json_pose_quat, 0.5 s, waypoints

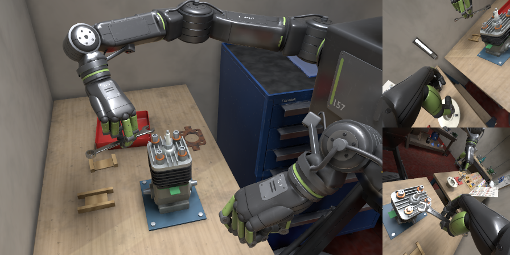R 565 -191 244, 3 2 -100, -33 94 1, 9, tips 15 34 124, 23 59 126, 6 58 124, -10 43 56, -22 42 51. L 424 138 233, 0 0 -100, -92 39 0, 18, tips 17 -23 106, 17 -70 108, 6 -44 74, -10 -40 66, -21 -39 60. Base. Camera 659 437 706, -31 -76 -57, -92 38 0
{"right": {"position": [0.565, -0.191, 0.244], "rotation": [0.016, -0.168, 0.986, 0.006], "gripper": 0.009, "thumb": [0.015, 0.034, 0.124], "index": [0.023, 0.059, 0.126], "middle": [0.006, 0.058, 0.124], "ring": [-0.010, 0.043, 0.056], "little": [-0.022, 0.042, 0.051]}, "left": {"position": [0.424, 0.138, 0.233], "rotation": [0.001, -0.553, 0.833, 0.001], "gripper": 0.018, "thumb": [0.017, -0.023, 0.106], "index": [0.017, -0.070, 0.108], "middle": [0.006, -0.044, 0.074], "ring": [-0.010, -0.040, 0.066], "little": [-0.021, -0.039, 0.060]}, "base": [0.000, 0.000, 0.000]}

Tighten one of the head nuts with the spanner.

{"right": {"position": [0.565, -0.191, 0.204], "rotation": [0.014, -0.161, 0.987, 0.008], "gripper": 0.000, "thumb": [0.015, 0.043, 0.121], "index": [0.023, 0.054, 0.124], "middle": [0.006, 0.054, 0.123], "ring": [-0.011, 0.042, 0.056], "little": [-0.021, 0.041, 0.051]}, "left": {"rotation": [0.001, -0.546, 0.837, 0.001], "middle": [0.007, -0.044, 0.074], "ring": [-0.010, -0.040, 0.065]}, "base": [0.000, 0.000, -0.001]}
